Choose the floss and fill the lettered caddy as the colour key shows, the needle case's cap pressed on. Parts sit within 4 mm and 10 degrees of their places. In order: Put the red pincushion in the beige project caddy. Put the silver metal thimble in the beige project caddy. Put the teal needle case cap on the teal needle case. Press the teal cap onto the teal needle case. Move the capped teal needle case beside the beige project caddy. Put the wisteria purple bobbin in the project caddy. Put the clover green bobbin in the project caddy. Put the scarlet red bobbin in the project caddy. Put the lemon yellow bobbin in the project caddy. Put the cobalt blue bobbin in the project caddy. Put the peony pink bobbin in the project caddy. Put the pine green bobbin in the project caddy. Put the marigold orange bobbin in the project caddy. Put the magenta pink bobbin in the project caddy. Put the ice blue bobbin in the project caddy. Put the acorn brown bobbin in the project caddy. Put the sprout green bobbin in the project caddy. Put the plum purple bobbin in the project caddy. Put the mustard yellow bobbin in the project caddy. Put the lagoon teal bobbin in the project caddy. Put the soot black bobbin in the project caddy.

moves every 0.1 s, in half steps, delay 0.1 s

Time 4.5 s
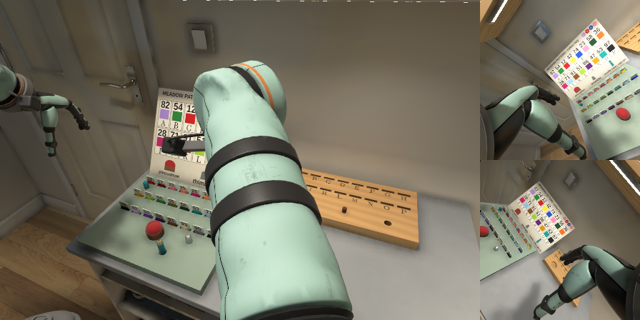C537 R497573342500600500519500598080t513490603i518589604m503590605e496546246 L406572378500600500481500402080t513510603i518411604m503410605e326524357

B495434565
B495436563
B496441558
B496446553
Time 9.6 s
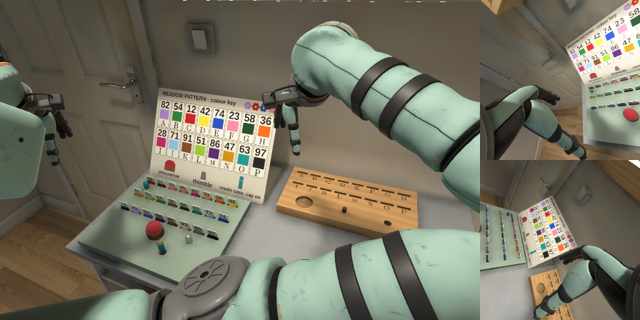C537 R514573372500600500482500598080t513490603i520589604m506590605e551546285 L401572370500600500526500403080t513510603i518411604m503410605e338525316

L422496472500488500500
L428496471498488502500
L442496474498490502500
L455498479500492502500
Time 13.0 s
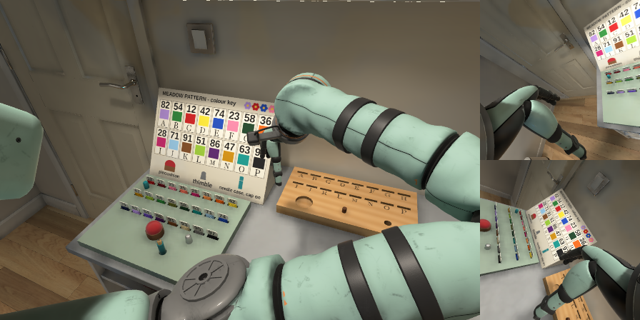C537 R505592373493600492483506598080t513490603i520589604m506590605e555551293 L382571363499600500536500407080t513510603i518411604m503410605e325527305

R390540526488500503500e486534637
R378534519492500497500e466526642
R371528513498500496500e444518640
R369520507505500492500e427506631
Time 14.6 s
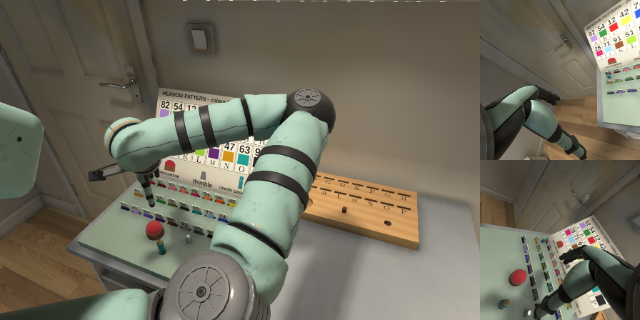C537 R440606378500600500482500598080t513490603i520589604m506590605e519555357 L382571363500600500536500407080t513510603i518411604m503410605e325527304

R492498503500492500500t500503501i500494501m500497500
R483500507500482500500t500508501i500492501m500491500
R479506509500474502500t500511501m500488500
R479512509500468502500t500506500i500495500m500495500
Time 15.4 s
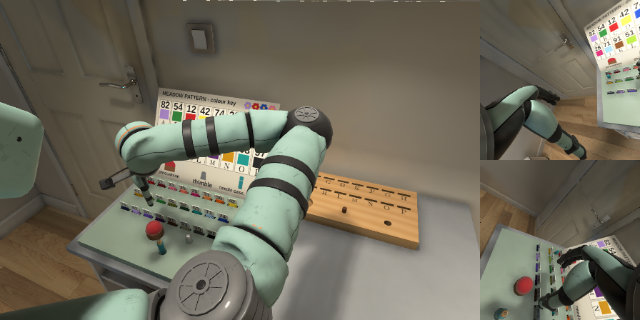C537 R433614382500600500451500587064t513501605i520578605m505578605e520564359 L382571363500600500536500407080t513510603i518411604m503410605e325527304

R490578505500484502500t500499500
R494572502500492500500
R496560498
R498546498
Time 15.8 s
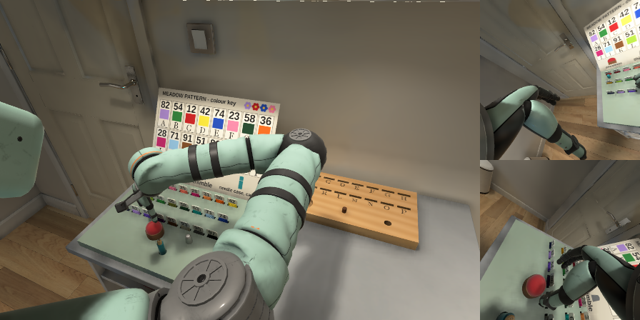C537 R431632383500600499442501581061t513502605i520576605m506577605e519579362 L382571363500600500536500407080t513510603i518411604m503410605e325527304

R500530498
R500518498
hold
R500500498
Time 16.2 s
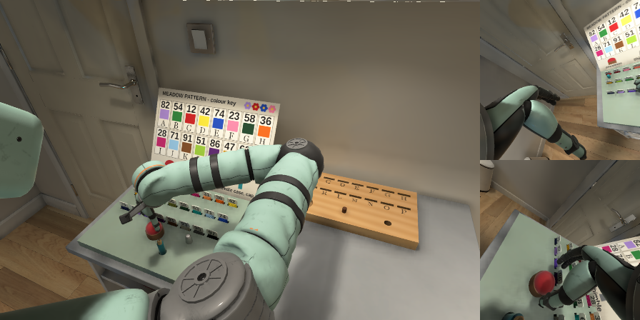C537 R431637383500600500442500581062t513502605i520577605m506577605e519582362 L382571363500600500536500407080t513510603i518411604m503410605e325527304

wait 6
R502496498
hold
hold
hold
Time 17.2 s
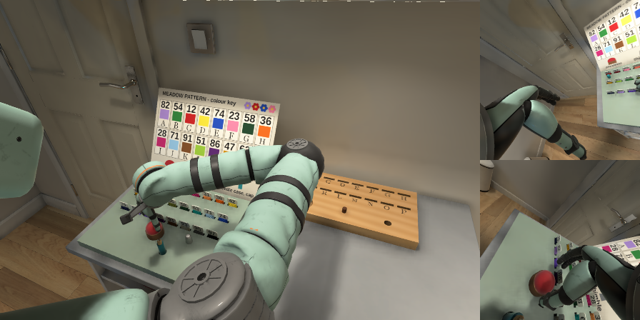C537 R431637383500600500442500581062t513502605i520577605m506577605e519582362 L382571363500600500536500407080t513510603i518411604m503410605e325527304

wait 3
R498512498
R498526496
R498528496
R500524498
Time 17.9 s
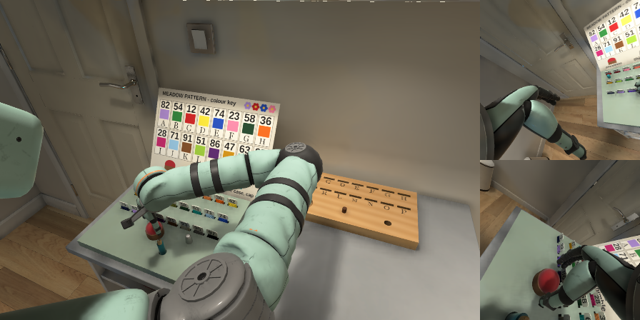C537 R431641383500600500442500581062t513502605i520577605m506577605e519584362 L382571363500600500536500407080t513510603i518411604m503410605e325527304

R500518498
R500514498
R500508498
R500502498
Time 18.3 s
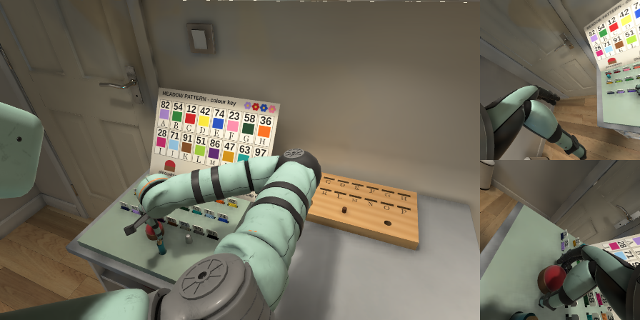C537 R431645383500600500442500581062t513502605i520577605m506577605e518588362 L382571363500600500536500407080t513510603i518411604m503410605e325527304

R500500498
hold
Rt500503500i500495500m500495500
hold
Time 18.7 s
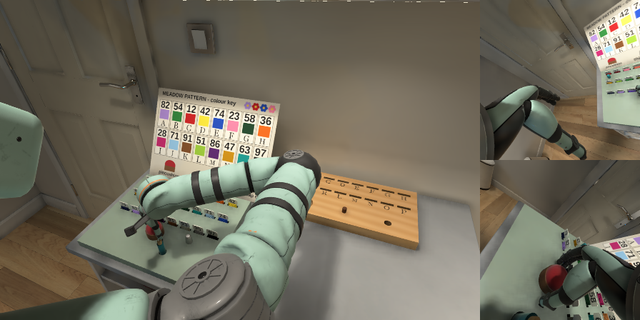C537 R431646383500600500442500581062t513502605i520576605m506577605e518588362 L382571363500600500536500407080t513510603i518411604m503410605e325527304

Rt500503500i500495500m500495500
Rt500503500i500495500m500495500
Rt500503500i500495500m500495500
Rt500503500i500495500m500495500
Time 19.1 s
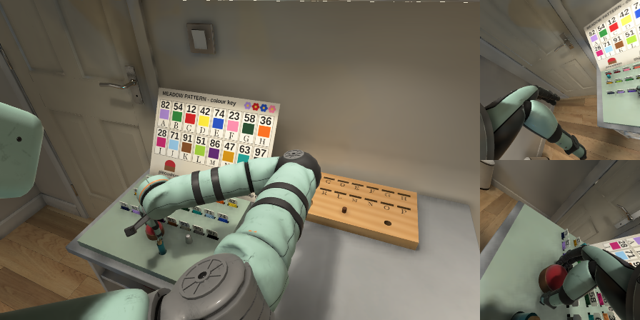C537 R431646383500600500442500581051t513506605i520570605m505570605e518588362 L382571363500600500536500407080t513510603i518411604m503410605e325527304

Rt500503500i500495500m500495500
Rt500504500i500495500m500495500
Ri500495500m500495500
Rt500499500i500495500m500495500
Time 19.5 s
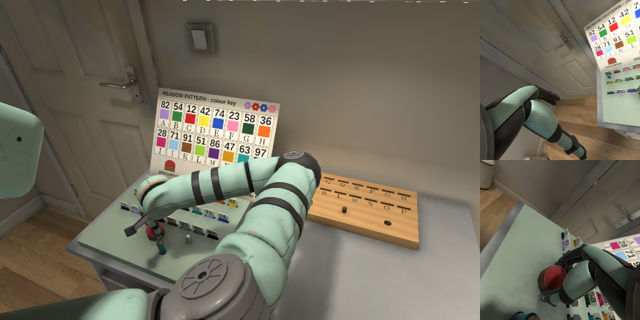C537 R431646383500600500442500581042t513509605i520564605m505564605e518588362 L382571363500600500536500407080t513510603i518411604m503410605e325527304

Rt500502500i500499500m500499500
Rt500509499i500498499m500498499
Rt501516498i500496499m500496498
Ri499495499m500495498
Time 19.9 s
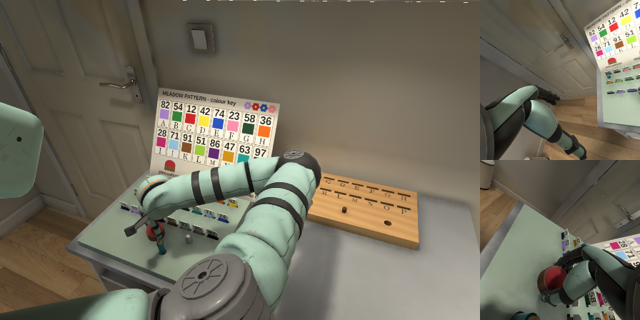C537 R431646383500600500442500581041t513510605i520563605m505563605e518588362 L382571363500600500536500407080t513510603i518411604m503410605e325527304

R500490498t501515498i499492499m500492498
R500478498i499491499
R502462498
R504446498
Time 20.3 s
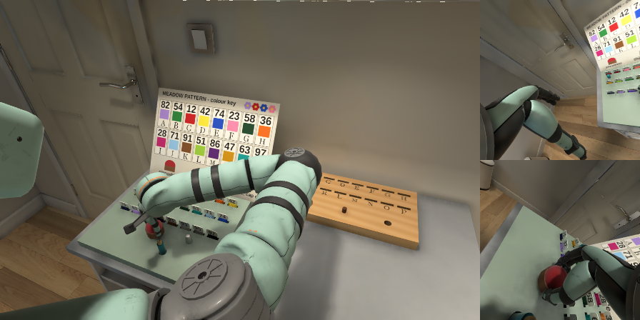C537 R431643383500600500442500581039t513511604i520562605m506563605e519587362 L382571363500600500536500407080t513510603i518411604m503410605e325527304

R524442500500504500500
R556448504500510500500
R582462508500516500500e565460459
R597476511500524500500e570466449
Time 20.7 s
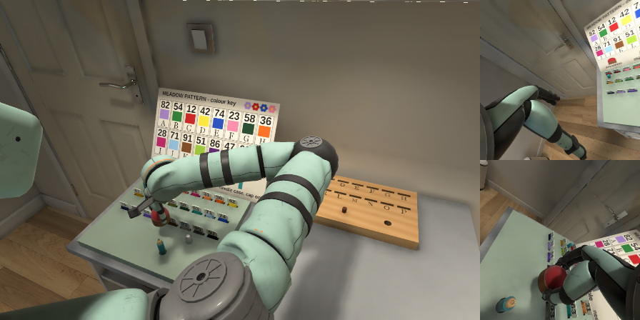C537 R439632384500600500446500584039t513511604i520562606m506563605e525579359 L382571363500600500536500407080t513510603i518411604m503410605e325527304

R605488512500528500500e570474441
R607494514500532500500
R605496516500534498500
R603498517498536498500
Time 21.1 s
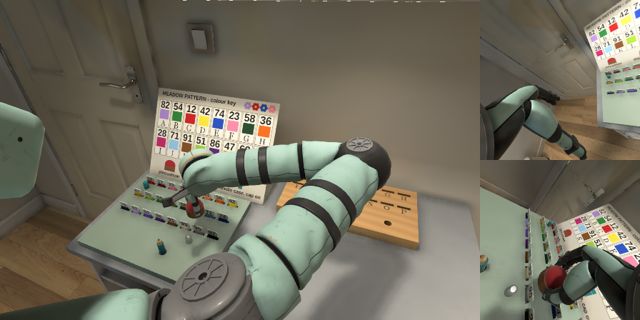C537 R462630387499600500466499594039t513511604i520562606m506563605e540573346 L382571363500600500536500407080t513510603i518411604m503410605e325527304

R601498517498536498500
R599498519500536498500
R597498519500536500500
R597496521500536500500
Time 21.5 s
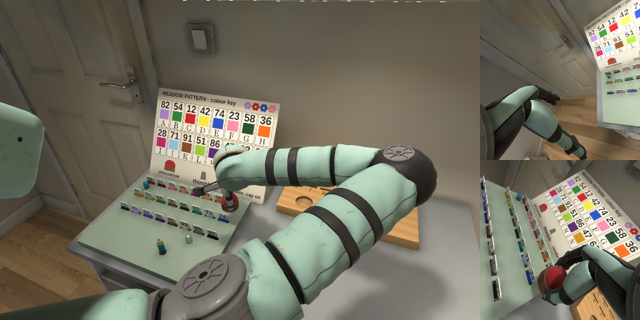C537 R485630391499600500492500600039t513511604i520562606m506563605e549568333 L382571363500600500536500407080t513510603i518411604m503410605e325527304

R599496523500536498500
R601498523500536498500
R600498525502534498500
R600502527502532498500
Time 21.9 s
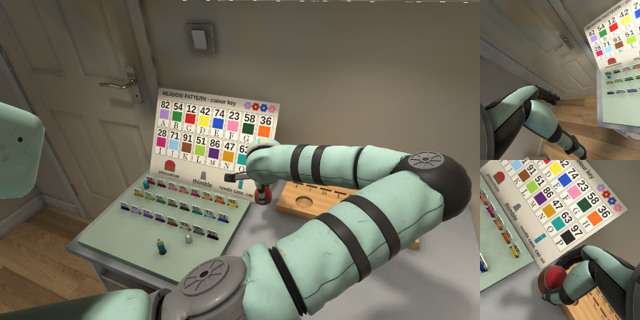C537 R510631397499600500523500597039t513511604i520562606m506563605e554564321 L382571363500600500536500407080t513510603i518411604m503410605e325527304

R594508527500528498500
R586516526500522498500
R571524521500516498500
R549530516500510498500
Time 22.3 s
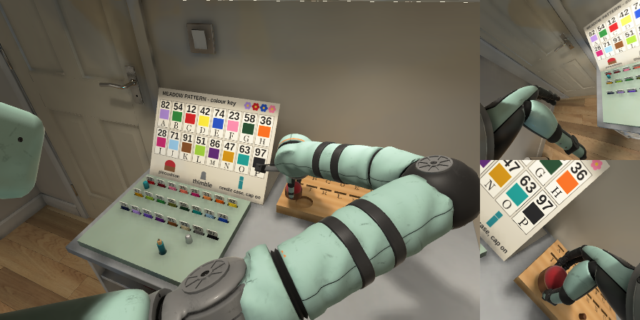C537 R527634402500600500538500592039t513511604i520562606m506563605e554564320 L382571363500600500536500407080t513510603i518411604m503410605e325527304

R529530508502506498500
R512522503
R502514498
R498504498500500500500
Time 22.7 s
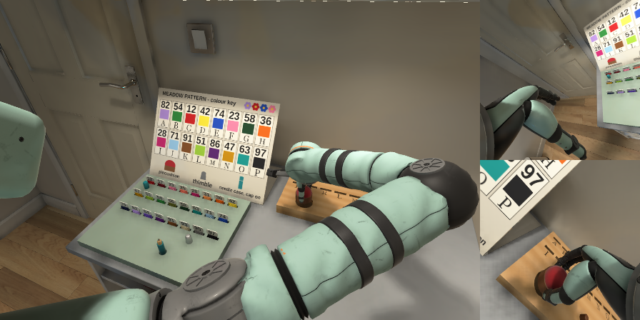C537 R533641404500600500542500591039t513511604i520562606m506563605e554566321 L382571363499600500536500407080t513510603i518411604m503410605e325527304

hold
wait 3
Rt502515498i499492498
R498494498
hold
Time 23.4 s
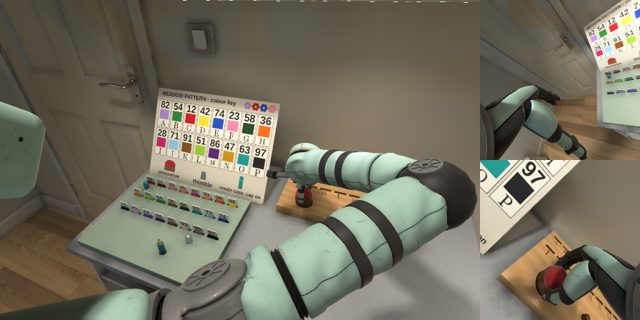C537 R533641405500600500542500591039t513511604i520562605m506562605e554566321 L382571363499600500536500407080t513510603i518411604m503410605e325527304

hold
R498496498
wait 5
R502504500498500504500
R504510502496500506500
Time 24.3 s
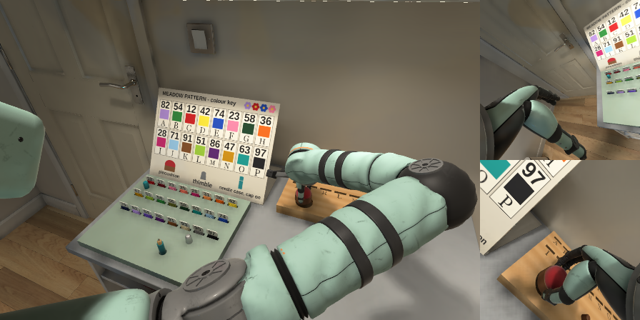C537 R533641405499600500542500591039t514511604i520562605m506562605e554567322 L382571363499600500536500407080t513510603i518411604m503410605e325527304

R504510502496500504500
R502508498
R500506496
R498508496t500513498i499494499m500492498
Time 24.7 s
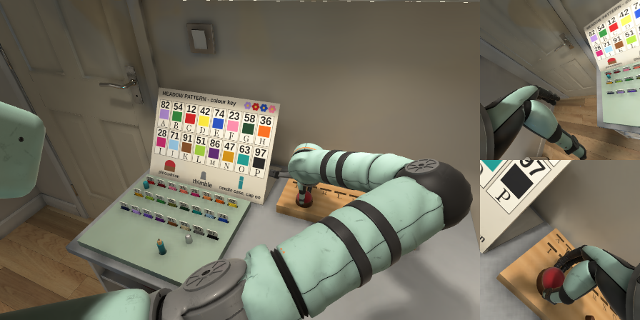C537 R534643405497600497542504591034t514514604i520559605m506561605e554568323 L382571363499600500536500407080t513510603i518411604m503410605e325527304

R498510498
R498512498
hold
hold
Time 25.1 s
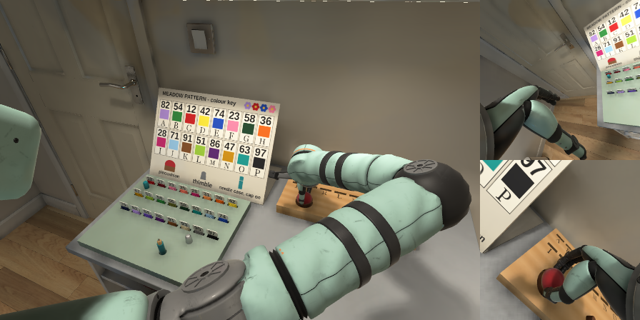C537 R534644405497600498542503591034t514513604i520559605m506561604e554568323 L382571363500600500536500407080t513510603i518411604m503410605e325527305

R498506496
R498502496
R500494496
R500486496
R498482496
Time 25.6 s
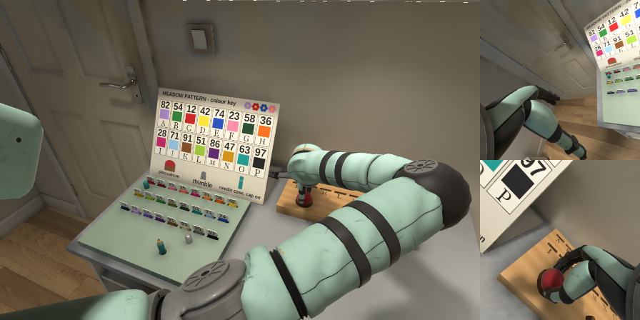C537 R534643405497600498542503591033t514514604i519558605m506561605e554568323 L382571363500600500536500407080t513510603i518411604m503410605e325527305

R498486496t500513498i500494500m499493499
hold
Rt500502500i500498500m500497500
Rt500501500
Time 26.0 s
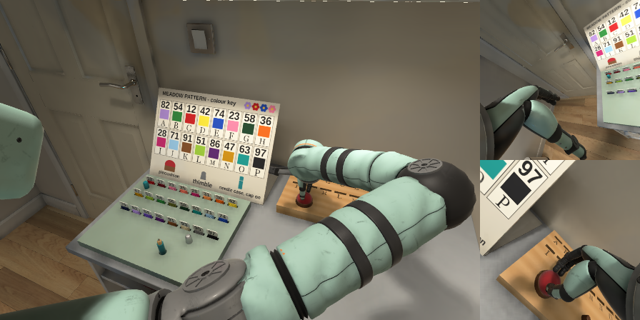C537 R534641405497600498541504591022t513521604i520554605m505557605e554567322 L382571363500600500536500407080t513510603i518411604m503410605e325527304

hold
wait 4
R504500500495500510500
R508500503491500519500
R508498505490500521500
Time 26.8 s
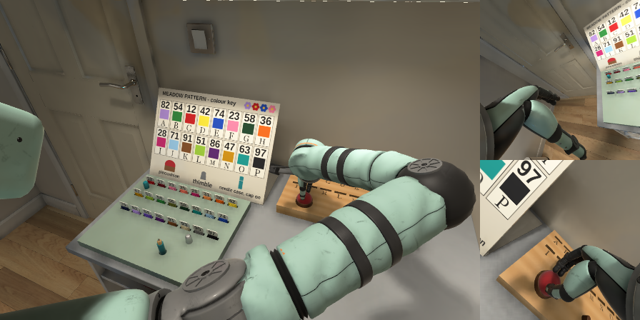C537 R534641405492600495541508591022t513520604i519554604m506556605e554567322 L382571363500600500536500407080t513510603i518411604m503410605e325527304

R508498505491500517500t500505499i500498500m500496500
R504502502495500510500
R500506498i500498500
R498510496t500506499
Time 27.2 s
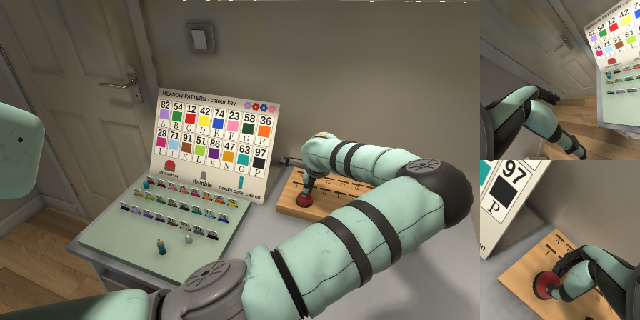C537 R535641406481598490540517590021t513519604i519552605m506553605e554567322 L382571363500600500536500407080t513510603i518411604m503410605e325527304

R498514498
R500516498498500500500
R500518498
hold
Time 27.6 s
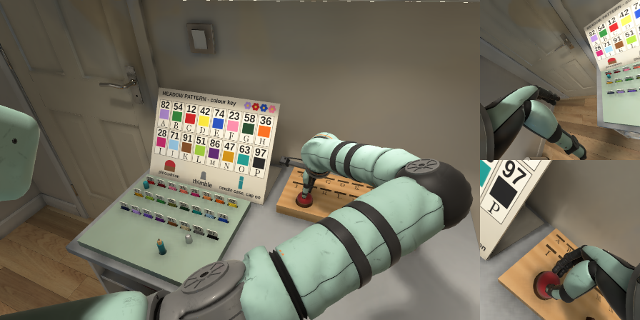C537 R535641406481598490540517590021t513520604i519552605m506554605e554567323 L382571363500600500536500407080t513510603i518411604m503410605e325527305

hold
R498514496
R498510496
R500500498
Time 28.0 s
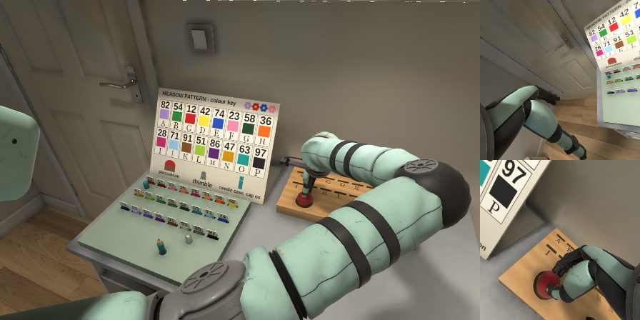C537 R535641406481598489540518590021t513520604i519552605m506554605e554568323 L382571363500600500536500407080t513510603i518411604m503410605e325527305

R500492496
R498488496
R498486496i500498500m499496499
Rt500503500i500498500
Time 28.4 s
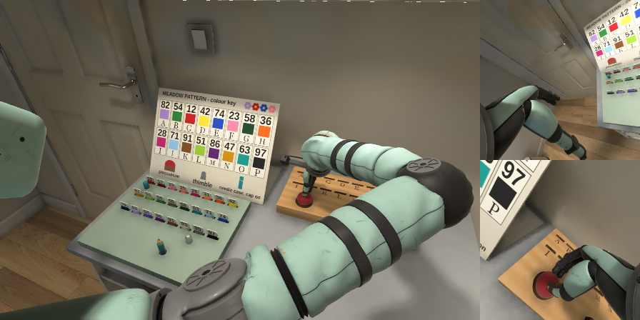C537 R535640406481598489540518590015t513524603i519551605m506552605e554567322 L382571363499600500536500407080t513510603i518411604m503410605e325527304

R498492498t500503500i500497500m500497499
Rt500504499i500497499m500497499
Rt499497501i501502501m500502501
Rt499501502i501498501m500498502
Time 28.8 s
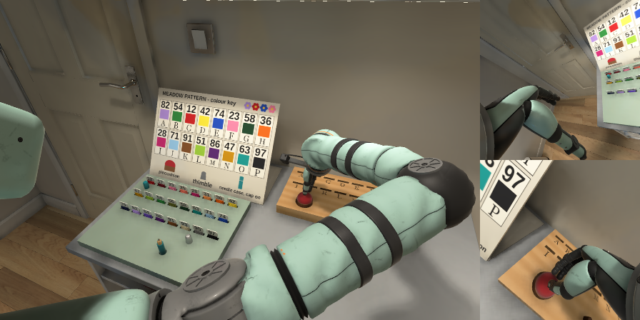C537 R535639406481598489540517590008t514528603i519548604m505548604e554567322 L382571363500600500536500407080t513510603i518411604m503410605e325527304

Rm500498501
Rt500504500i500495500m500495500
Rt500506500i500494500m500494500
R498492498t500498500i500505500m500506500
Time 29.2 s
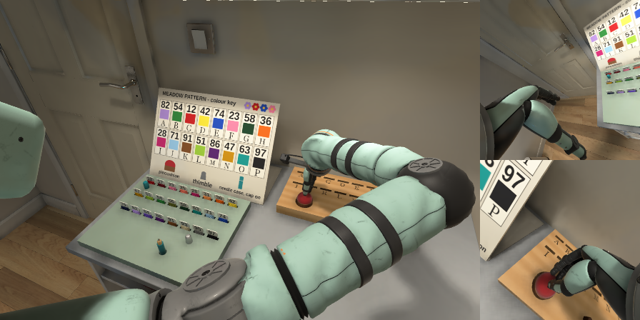C537 R535639406481598490540517590005t513528605i520546606m505546605e554566322 L382571363499600500536500407080t513510603i518411604m503410605e325527304

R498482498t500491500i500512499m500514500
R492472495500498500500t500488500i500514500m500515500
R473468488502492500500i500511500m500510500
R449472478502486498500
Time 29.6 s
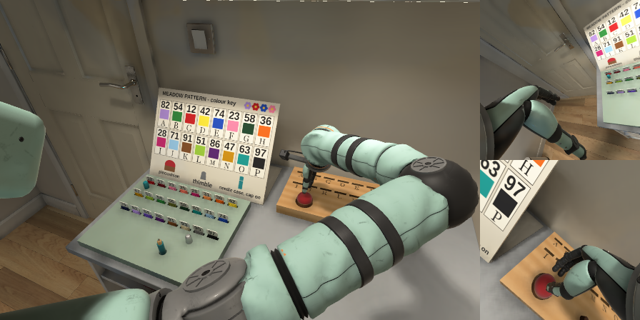C537 R534635406481598489539517591024t513521605i521557606m505558605e554565321 L382571363499600500536500407080t513510603i518411604m503410605e325527304

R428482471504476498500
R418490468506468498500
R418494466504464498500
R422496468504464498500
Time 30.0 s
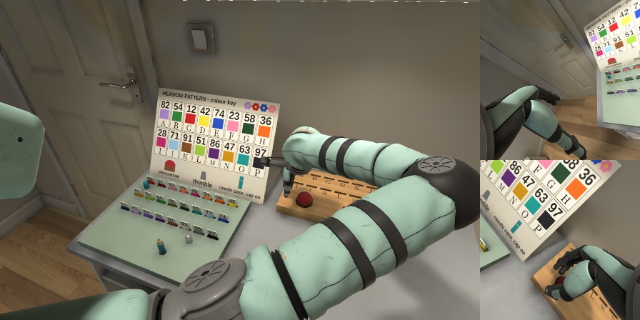C537 R518632400485598490520513597030t513518605i520560606m505561605e554563319 L382571363499600500536500407080t513510603i518411604m503410605e325527304

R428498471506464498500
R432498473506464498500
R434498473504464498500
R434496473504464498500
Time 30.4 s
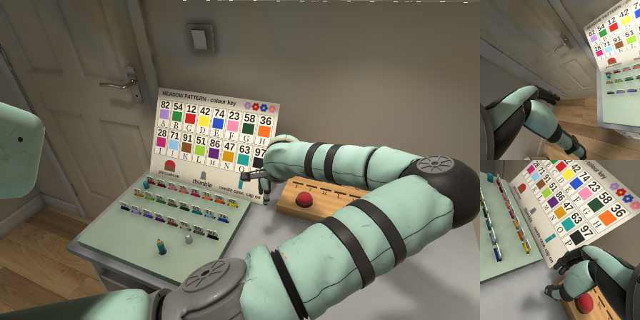C537 R503632394490599491494509599030t513518605i520560606m505561605e554564320 L382571363499600500536500407080t513510603i518411604m503410605e325527304

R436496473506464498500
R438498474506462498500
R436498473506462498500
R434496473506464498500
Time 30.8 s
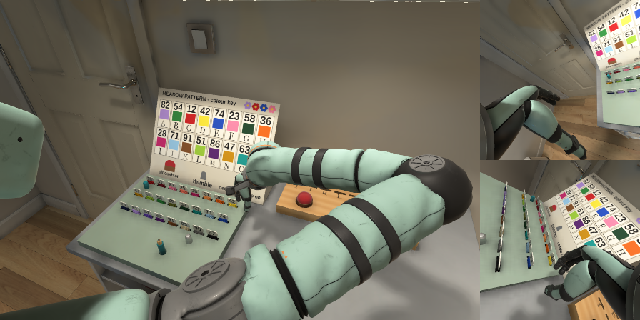C537 R488633388495600493463504593030t513518605i520560606m505561605e553566324 L382571363499600500536500407080t513510603i518411604m503410605e325527304

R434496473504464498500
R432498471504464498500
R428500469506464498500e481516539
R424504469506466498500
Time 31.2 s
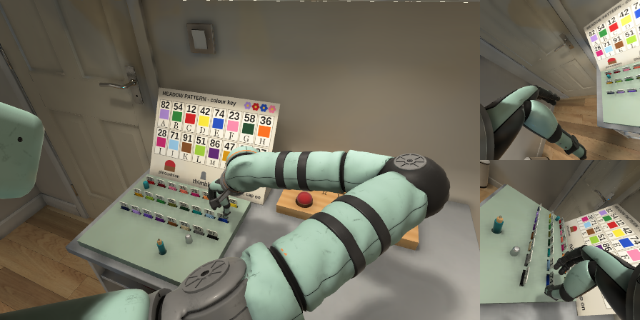C537 R475633383498600496442502581030t513518605i520560606m505561605e551569329 L382571363499600500536500407080t513510603i518411604m503410605e325527304

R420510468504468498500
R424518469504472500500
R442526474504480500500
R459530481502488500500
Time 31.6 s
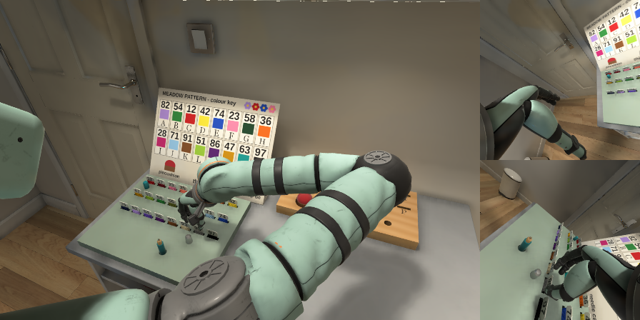C537 R458636377500600499425500566030t513518605i520560606m505561605e546575339 L382571363500600500536500407080t513510603i518411604m503410605e325527304

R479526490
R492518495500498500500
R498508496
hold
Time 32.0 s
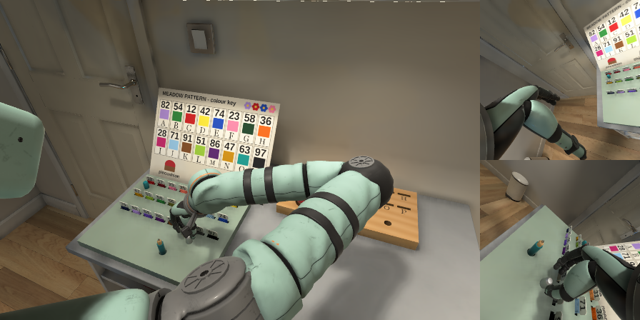C537 R454642376500600500422500563030t513518605i520560606m505561605e542581344 L382571363500600500536500407080t513510603i518411604m503410605e325527304

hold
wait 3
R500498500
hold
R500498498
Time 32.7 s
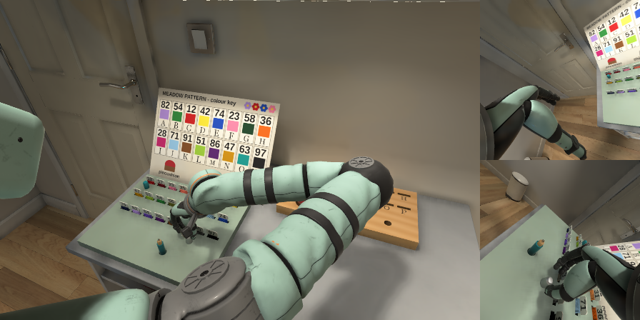C537 R454642376500600500422500563030t513518605i520560606m505561605e542581344 L382571363500600500536500407080t513510603i518411604m503410605e325527304

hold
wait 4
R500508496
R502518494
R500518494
